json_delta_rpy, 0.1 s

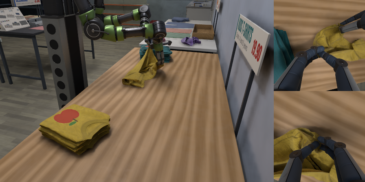R 520 37 92, 14 15 -98, 48 -87 -6, 0, tips 0 -8 145, 12 3 147, -12 4 146. L 427 161 162, 36 -16 -92, -17 -98 10, 0, tips 0 4 144, 12 4 144, -12 -6 146. Base. Camera 736 -1169 504, -26 85 -45, 96 29 0

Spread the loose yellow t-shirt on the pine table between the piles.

{"right": {"position": {"x": 0.0, "y": -9.1, "z": 7.7}, "rotation": {"roll": 0.9, "pitch": -1.0, "yaw": -1.2}}, "left": {"position": {"x": 2.2, "y": -4.1, "z": 2.3}, "rotation": {"roll": -0.6, "pitch": -0.1, "yaw": 0.0}}}
